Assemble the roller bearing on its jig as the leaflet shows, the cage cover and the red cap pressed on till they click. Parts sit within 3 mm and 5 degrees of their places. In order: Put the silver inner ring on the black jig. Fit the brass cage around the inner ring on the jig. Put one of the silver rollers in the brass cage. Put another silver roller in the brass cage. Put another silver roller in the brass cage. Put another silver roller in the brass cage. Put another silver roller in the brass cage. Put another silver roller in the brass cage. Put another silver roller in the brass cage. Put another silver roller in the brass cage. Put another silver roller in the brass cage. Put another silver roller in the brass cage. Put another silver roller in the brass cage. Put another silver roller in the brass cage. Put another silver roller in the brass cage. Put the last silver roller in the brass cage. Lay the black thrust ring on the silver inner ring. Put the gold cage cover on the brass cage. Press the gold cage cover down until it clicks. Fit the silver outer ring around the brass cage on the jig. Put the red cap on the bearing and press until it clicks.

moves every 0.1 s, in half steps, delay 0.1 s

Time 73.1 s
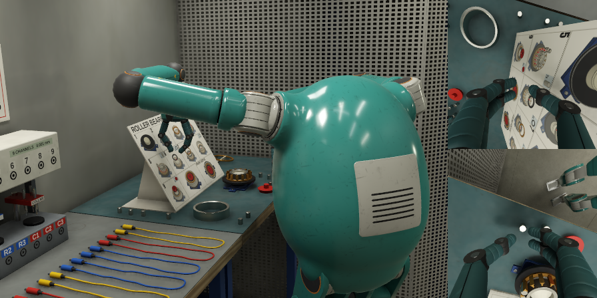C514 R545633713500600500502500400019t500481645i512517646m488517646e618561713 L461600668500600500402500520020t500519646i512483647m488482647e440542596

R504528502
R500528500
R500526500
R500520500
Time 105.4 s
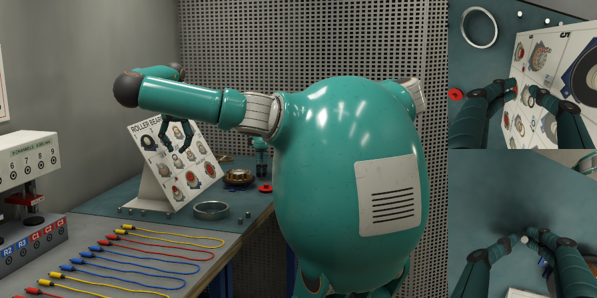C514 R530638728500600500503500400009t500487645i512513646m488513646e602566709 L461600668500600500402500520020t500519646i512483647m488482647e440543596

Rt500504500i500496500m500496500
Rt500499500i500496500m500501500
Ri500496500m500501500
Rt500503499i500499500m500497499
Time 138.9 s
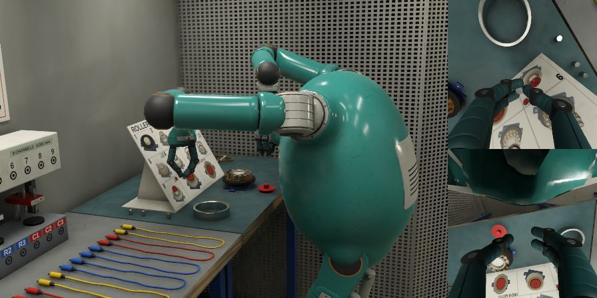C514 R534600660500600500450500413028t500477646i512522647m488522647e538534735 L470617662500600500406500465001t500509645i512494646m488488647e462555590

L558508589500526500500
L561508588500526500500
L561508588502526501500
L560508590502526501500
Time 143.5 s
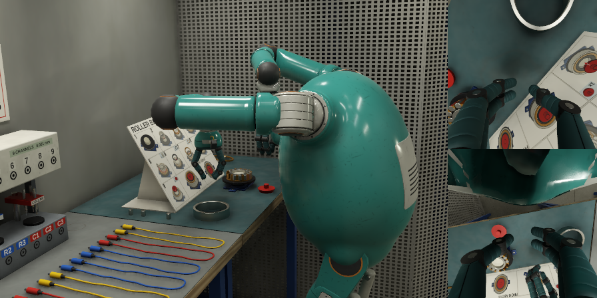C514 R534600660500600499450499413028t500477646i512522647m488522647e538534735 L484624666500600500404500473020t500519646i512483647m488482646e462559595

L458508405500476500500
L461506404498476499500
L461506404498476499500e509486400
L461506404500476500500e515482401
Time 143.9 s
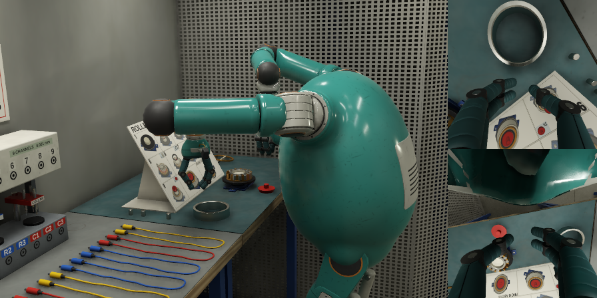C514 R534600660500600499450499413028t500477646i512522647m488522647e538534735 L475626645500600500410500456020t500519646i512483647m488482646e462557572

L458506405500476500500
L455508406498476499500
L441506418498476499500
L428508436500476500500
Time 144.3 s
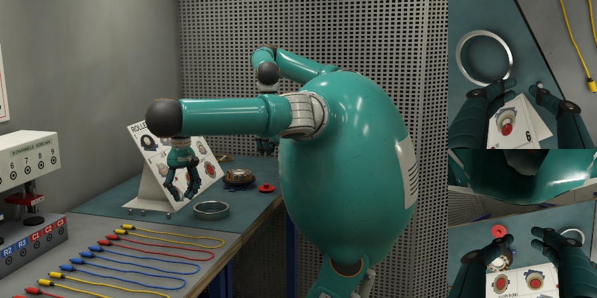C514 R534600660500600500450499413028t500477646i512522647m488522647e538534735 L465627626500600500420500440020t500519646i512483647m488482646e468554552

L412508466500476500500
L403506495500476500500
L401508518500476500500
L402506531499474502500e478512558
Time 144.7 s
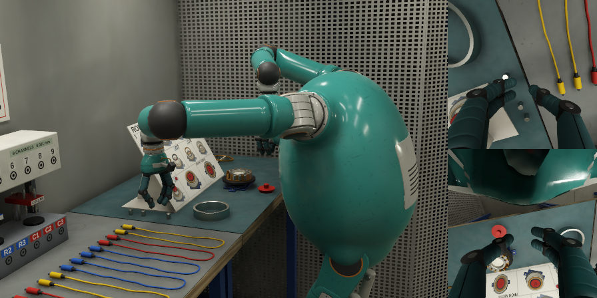C514 R534600660500600500450499413028t500477646i512522647m488522647e538535735 L444629623501600500432501426020t500519646i512483647m488482646e467556553

L407504538499474502500
L414504544499476502500
L439508551499476502500
L466508555499478502500
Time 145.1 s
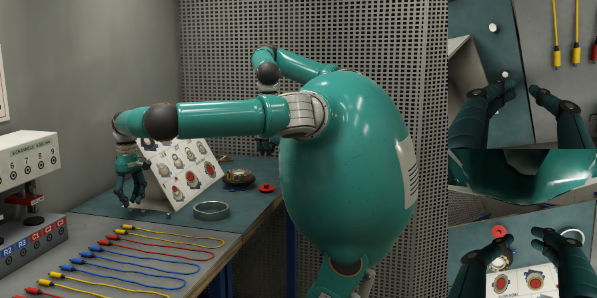C514 R534600660500600500450500413028t500477646i512522647m488522647e538534735 L426630632501600500447500415020t500519646i512483647m488482646e463560568

L489510543499486502500
L503514528
L505510513
L502506505
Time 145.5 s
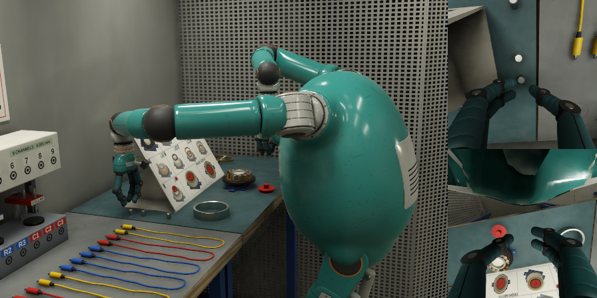C514 R534600660500600500450499413028t500477646i512522647m488522647e538534735 L425633639500600499453500412020t500519646i512483647m488482646e462562575

hold
L500500500
L501500498
L507508494502500501500
L510516492
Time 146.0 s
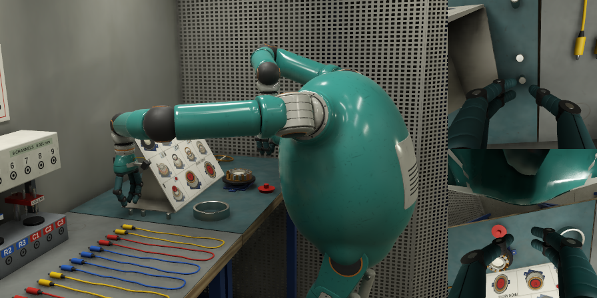C514 R534600660500600500450499413028t500477646i512522647m488522647e538534735 L425633639500600500453500412020t500519646i512483647m488482646e462562574

L508522493
L502524496
L500520500
L500514500
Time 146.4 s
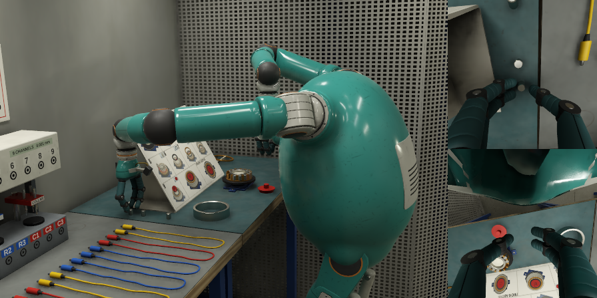C514 R534600660500600500450499413028t500477646i512522647m488522647e538534735 L427638638500600500453500412020t500519646i512483647m488482646e462564573

L500508500
hold
hold
Lt500495500i500504500m500503500
Lt500494500i500505500m500504500
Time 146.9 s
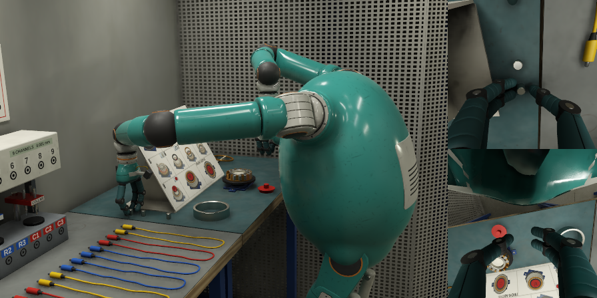C514 R534600660500600500450499413028t500477646i512522647m488522647e538534735 L427639638500600500453500412019t500519646i512483647m488482646e462565574

Lt500494500i500505500m500504500
Lt500494500i500505500m500504500
Lt500494500i500505500m500504500
Lt500499500i500505500m500504500
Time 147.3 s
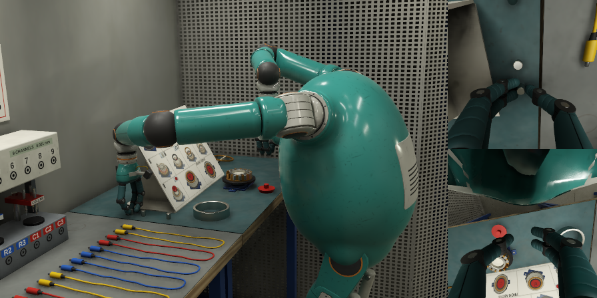C514 R534600660500600500450499413028t500477646i512522647m488522647e538534735 L427639638500600500453500412007t500512646i512489647m488486646e462565574

Li500505500m500499500
Lt500497499i500501500m500501500
Lt500492497i500502498m500503498
Lt500490496i500504498m500507498
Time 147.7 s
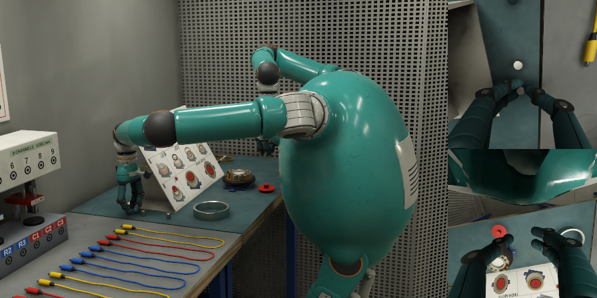C514 R534600660500600500450499413028t500477646i512522647m488522647e538534735 L427639638500600500453500412003t500510646i512493647m488486647e462565573

Lt500493497
Li500502499
Lm500508497
hold
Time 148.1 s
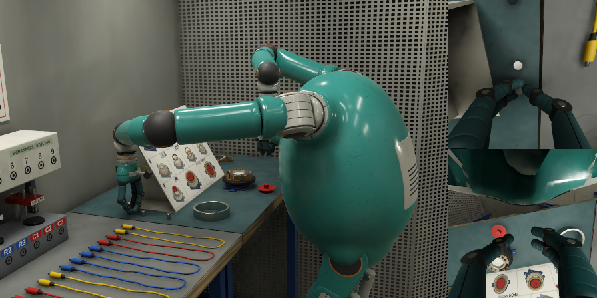C514 R534600660500600500450499413028t500477646i512522647m488522647e538534735 L427639638500600500453500412001t500508645i512495645m488486647e462565574

hold
L500492500m500508497
L500484496500502500500t500494498m500509497
L498474475502512501500
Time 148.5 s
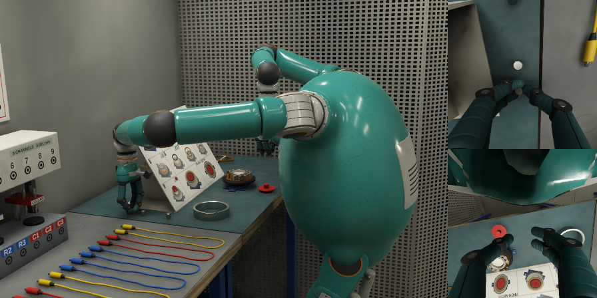C514 R534600660500600500450499413028t500477646i512522647m488522647e538534735 L427638638500600500453500412001t500508645i512495645m488486647e462564573

L506470454500522500500
L539476445500526500500t500494497m500509496
L575486449500526500500
L594492455500526500500t500493497m500510496
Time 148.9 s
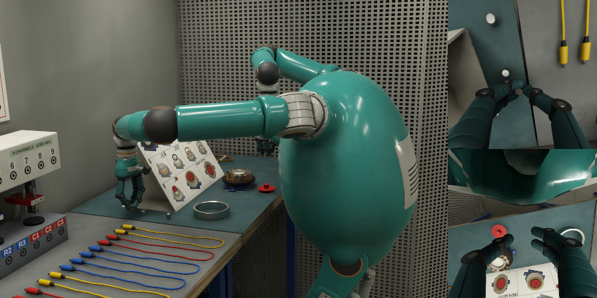C514 R534600660500600500450499413028t500477646i512522647m488522647e538534735 L432633628499600501439500421001t500508645i512495645m488486647e465559559

L601492463498526499500i500501500
L603490477498526499500e518476457
L601490496499526497500e510480478
L592490530499526497500
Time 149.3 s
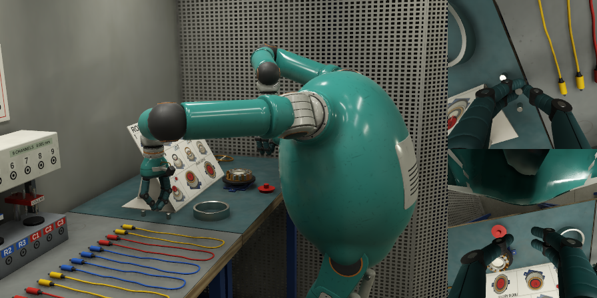C514 R534600660500600499450499413028t500477646i512522647m488522647e538535735 L454631621499600500425499434000t500508645i512495645m488487647e469555549

L580488561501528498500
L565492583501528498500
L551490594500526500500
L544490600498526499500
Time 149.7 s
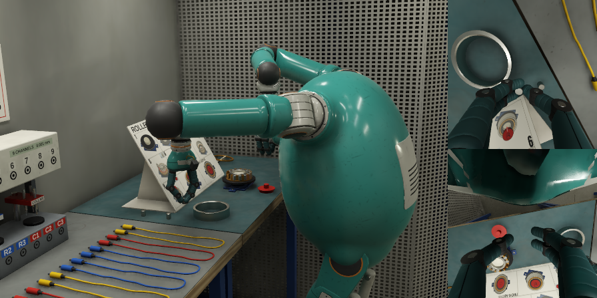C514 R534600660500600500450500413028t500477646i512522647m488522647e538534735 L471628635500600501413500451000t500508645i512495645m488487647e464558564

L542490599498526499500e482506606
L542490599500526500500e491502606
L542490599502526501500e498504605
L542492599503526499500e507506605
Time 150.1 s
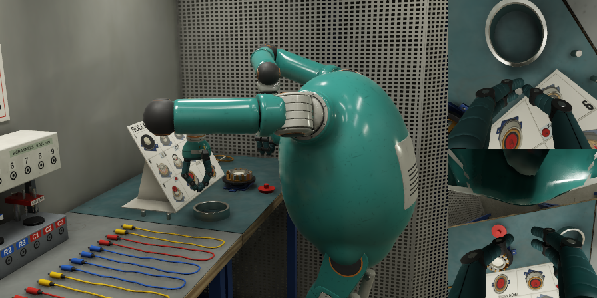C514 R534600660500600500450500413028t500477646i512522647m488522647e538534735 L480626657500600500405500470000t500508645i512495645m488487647e461559588

L541492596501526498500
L540490598500526500500m500511496
L542492599500528500500
L543490597502528501500
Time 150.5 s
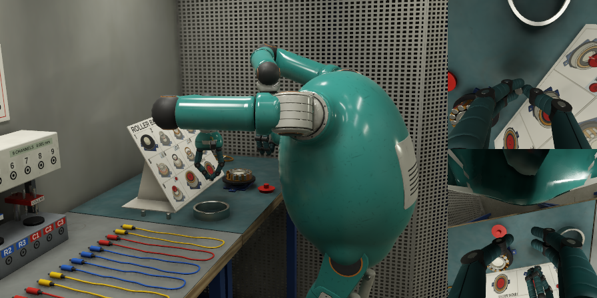C514 R534600660500600500450500413028t500477646i512522647m488522647e538534735 L489624679501600500401500489000t500508645i512495645m488487647e466560611

L540490594502526501500
L536494585502526501500
L531498572502524501500
L522504552502514501500
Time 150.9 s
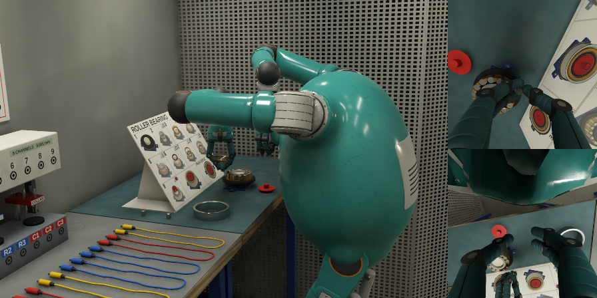C514 R534600660500600500450500413028t500477646i512522647m488522647e538534735 L498623698500600500400500510000t500508645i512495645m488487647e475560629

L515508534
L508504517
Li500499500m500511495
hold
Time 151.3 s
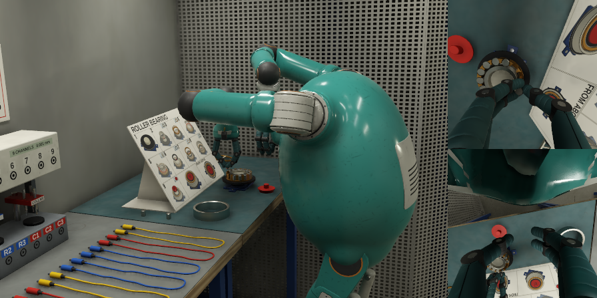C514 R534600660500600500450499413028t500477646i512522647m488522647e538534735 L501624705500600500401500514000t500508645i512495645m488487647e478560633

hold
L498506499
L496512498
L496514498498502499500
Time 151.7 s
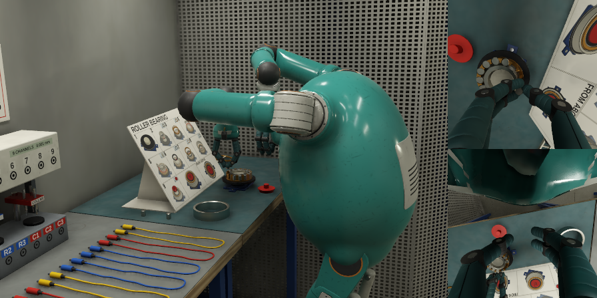C514 R534600660500600500450499413028t500477646i512522647m488522647e538534735 L500624705500600501401500513001t500508645i512494645m488487646e478561633

L498514499
L501510498
hold
L500502500
